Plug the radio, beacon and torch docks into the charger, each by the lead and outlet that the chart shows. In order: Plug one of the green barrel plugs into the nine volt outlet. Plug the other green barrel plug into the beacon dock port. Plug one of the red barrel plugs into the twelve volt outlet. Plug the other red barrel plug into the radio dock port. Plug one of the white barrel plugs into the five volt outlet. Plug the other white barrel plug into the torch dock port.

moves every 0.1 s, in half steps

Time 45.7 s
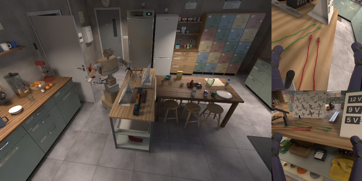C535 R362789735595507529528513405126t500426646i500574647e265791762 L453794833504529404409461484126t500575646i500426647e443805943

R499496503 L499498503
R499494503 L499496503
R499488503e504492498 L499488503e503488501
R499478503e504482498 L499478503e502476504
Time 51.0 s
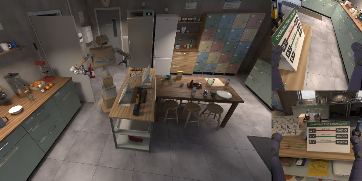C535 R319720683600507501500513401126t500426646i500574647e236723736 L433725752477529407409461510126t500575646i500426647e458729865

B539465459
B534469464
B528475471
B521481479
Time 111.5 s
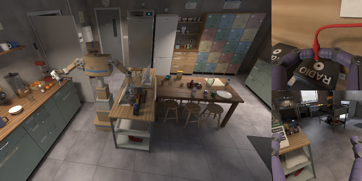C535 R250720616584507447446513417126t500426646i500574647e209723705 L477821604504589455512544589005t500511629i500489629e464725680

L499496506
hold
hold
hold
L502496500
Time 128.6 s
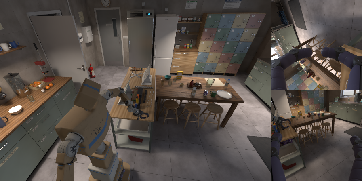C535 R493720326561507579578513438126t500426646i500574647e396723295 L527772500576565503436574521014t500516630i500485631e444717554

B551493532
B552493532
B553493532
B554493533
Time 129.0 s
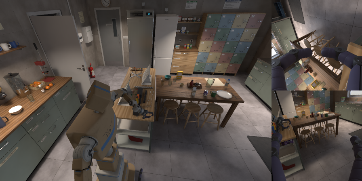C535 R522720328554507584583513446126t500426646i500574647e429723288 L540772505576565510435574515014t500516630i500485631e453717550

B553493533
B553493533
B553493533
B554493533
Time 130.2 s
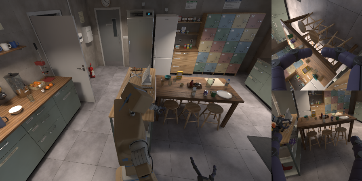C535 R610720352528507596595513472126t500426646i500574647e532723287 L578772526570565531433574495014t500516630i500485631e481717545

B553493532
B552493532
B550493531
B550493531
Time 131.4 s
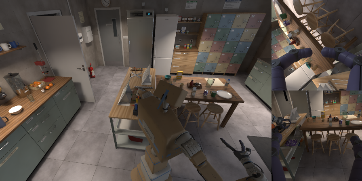C535 R681720394503507600599513497126t500426646i500574647e622723311 L605772554560565548437574479014t500516630i500485631e506717548

B541494525
B540495525
B538495523
B536495522
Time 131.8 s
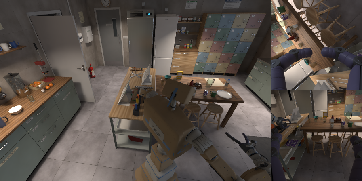C535 R698720408496507600599513503126t500426646i500574647e645723322 L611772563556565552438574474014t500516630i500485631e513717549

B535495522
B532495520
B531495519
B529496518
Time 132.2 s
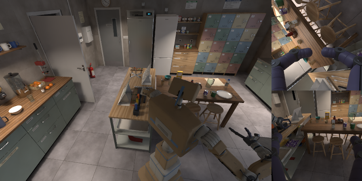C535 R711720420490507599599513509126t500426646i500574647e664723332 L615772570553565555440574471014t500516630i500485631e519717551

B527496517
B526496516
B523497514
B522497514
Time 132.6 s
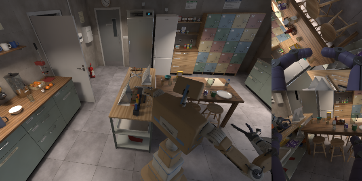C535 R721720431486507599598513514126t500426646i500574647e678723340 L619772576551565557441574468014t500516630i500485631e523717553

B521497513
B519497511
B516498509
B514498509
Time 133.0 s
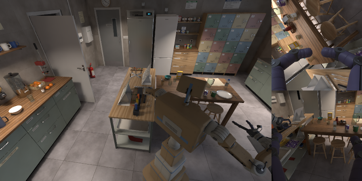C535 R727720438482507598598513517126t500426646i500574647e688723347 L621772580549565559442574466014t500516630i500485631e526717554

B512498508
B509498506
B507499504
B506499504
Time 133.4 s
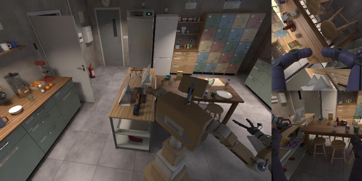C535 R730720442481507598597513518126t500426646i500574647e693723351 L622771582548565560443574465014t500516630i500485631e528717555

hold
hold
hold
hold
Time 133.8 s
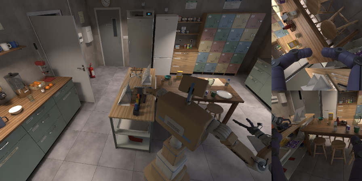C535 R731720443481507598597513519126t500426646i500574647e695723352 L622772583548565560443574465014t500516630i500485631e528717555

hold
hold
hold
B502500501
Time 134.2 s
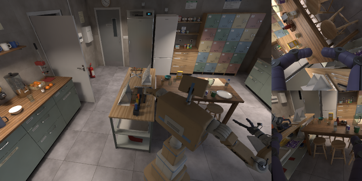C535 R731720443481507598597513518126t500426646i500574647e695723352 L622772583548565560443574465014t500516630i500485631e528717555

B504501503
B508503505
B511504507
B514504509
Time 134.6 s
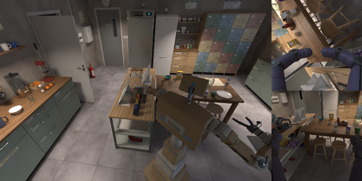C535 R733720448479507598597513520126t500426646i500574647e697722356 L621772586547565561443574464014t500516630i500485631e528718557

B518505512
B521506514
B524508515
B526508517
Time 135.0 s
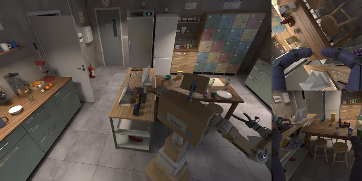C535 R738720461475507597596513524126t500426646i500574647e706723367 L621772595544565562445574462014t500516630i500485631e529718561

B529509519
B532510522
B535512523
B538512524
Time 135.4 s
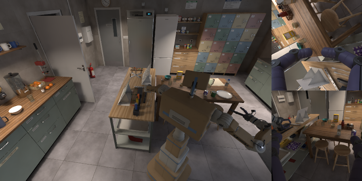C535 R744720481469507595595513530126t500426646i500574647e717723384 L619771607540565565447574459014t500516630i500485631e529717568

B541513526
B541513527
B543514529
B545515530
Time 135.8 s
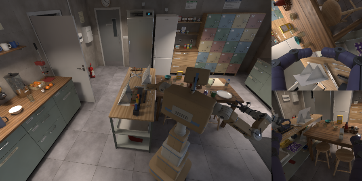C535 R750720505463507593592513536126t500426646i500574647e731723408 L616772622536565567450574455014t500516630i500485631e529717577

B548516531
B548516532
B550516533
B550516533
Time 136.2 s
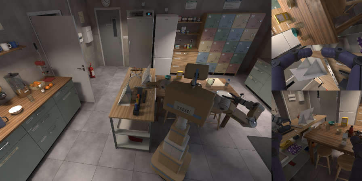C535 R755720541453507588588513546126t500426646i500574647e745723439 L610772643528565571455574450014t500516630i500485631e528717588

B551517533
B551517534
B553518535
B553518535
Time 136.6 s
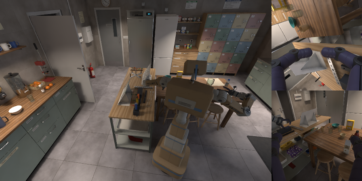C535 R756720575445507583583513554126t500426646i500574647e756723472 L602772662521565573460574446014t500516630i500485631e526717600

B552517534
B554517535
B552517534
B552518534
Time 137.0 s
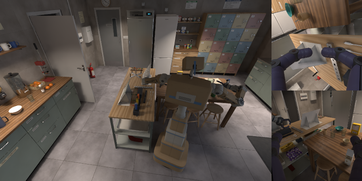C535 R755720609437507577577513562126t500426646i500574647e764723507 L592772681514565575466574442014t500516630i500485631e523717611

B550517533
B550516533
B547515532
B546515531
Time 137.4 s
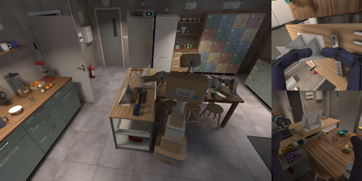C535 R750720641430507571571513569126t500426646i500574647e769723540 L581772697507565576471574439014t500516630i500485631e519717621

B546515530
B544515528
B541513526
B539513526
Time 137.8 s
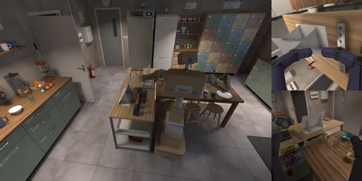C535 R743720668424507565565513575126t500426646i500574647e770723571 L571772711501565576476574437014t500516630i500485631e514717631

B537512525
B535511523
B532510521
B530510520
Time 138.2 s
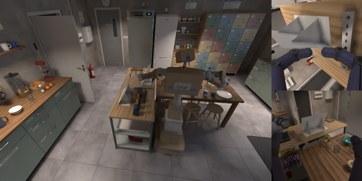C535 R736720689420507560560513579126t500426646i500574647e770723594 L561772721496565576481574436014t500516630i500485631e510717637

B527509518
B523507515
B520506513
B518505511
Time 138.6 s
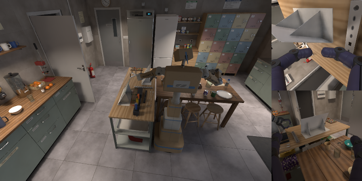C535 R730720703418507557557513581126t500426646i500574647e768723611 L555772727493565576483574435014t500516630i500485631e507717642

B514504509
B511503507
B507503505
B504502503
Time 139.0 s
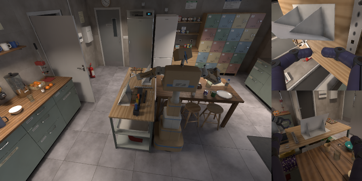C535 R728720709417507555555513582126t500426646i500574647e767723619 L552772730491565576485574435014t500516630i500485631e506717644

hold
hold
hold
hold
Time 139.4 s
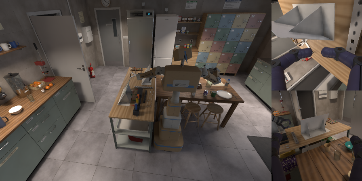C535 R728720709417507555555513582126t500426646i500574647e767723619 L552772730491565576485574435014t500516630i500485631e505717644

hold
hold
hold
L501506494497506503500
L504516489492512510500
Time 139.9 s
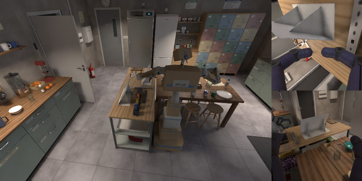C535 R728720709417507555555513582126t500426646i500574647e767723619 L552772730492565576483574435014t500516630i500485631e505717644

L506530483486522517500
L511542476480532524500
L515558467474544533500
L519568459469554540500
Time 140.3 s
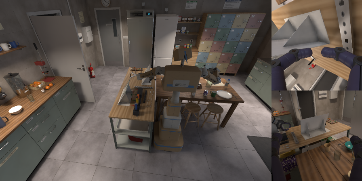C535 R728720709417507555555513582126t500426646i500574647e767723619 L554781725495573568457560432014t500516630i500485631e507719646

L520572457468562542500
L522570456468568542500
L521564458467570538500
L521562458466572534500
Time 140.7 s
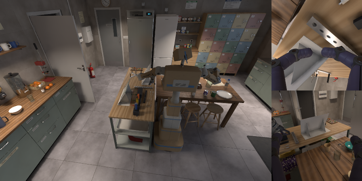C535 R728720709417507555555513582126t500426646i500574647e767723619 L559794718499585553420531449014t500516630i500485631e511722651

L521560460465572529500
L521556461464570525500
L522552464465566519500
L522546466468558514500
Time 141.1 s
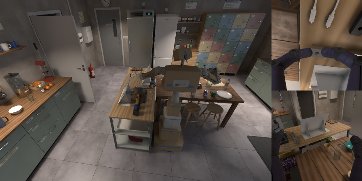C535 R728720709417507555555513582126t500426646i500574647e767723619 L564809708503596527400504497014t500516630i500485631e518726658

L517538469475546511500
L514530474482534508500
L510520482489518504500
L507512487494508501500
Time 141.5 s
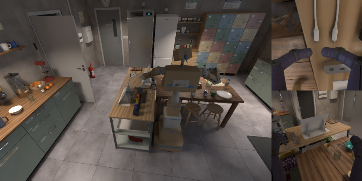C535 R728720709417507555555513582126t500426646i500574647e767723619 L567816703503599513403500522014t500516630i500485631e524728663

hold
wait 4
L498498500
hold
hold
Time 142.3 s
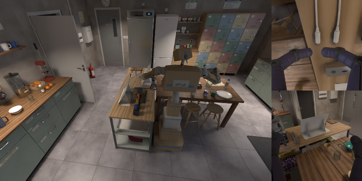C535 R728720709417507555555513582126t500426646i500574647e767723619 L568816702503599512403500523014t500516630i500485631e525729663

hold
L496508499
L494518499
L494532499
L494542499502498500500
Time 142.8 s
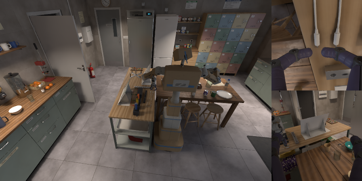C535 R728720709417507555555513582126t500426646i500574647e767723619 L567819703503599512403500523014t500516630i500485631e525730663

L496544499
L498536498
L498528498
L498520498
